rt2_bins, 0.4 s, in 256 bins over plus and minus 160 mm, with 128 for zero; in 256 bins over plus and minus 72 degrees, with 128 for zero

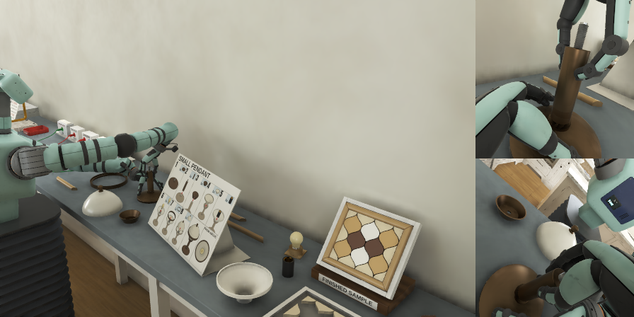R 538 -215 107, -1 0 -100, -97 23 1, 19, tips 13 23 104, 19 54 105, 3 56 104. L 537 -211 27, -38 -76 -53, -86 50 -9, 81, tips 13 11 103, 18 -89 104, 3 -91 105. Base. Camera -415 -1763 845, 65 68 -35, 72 -69 0

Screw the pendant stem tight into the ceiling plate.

0 128 128 127 127 128 143 182 127 110 134 129 141 131 128 135 130 128 128 128 128 128 128 22 128 128 128 128 128 128 128 129 128 128 128 128
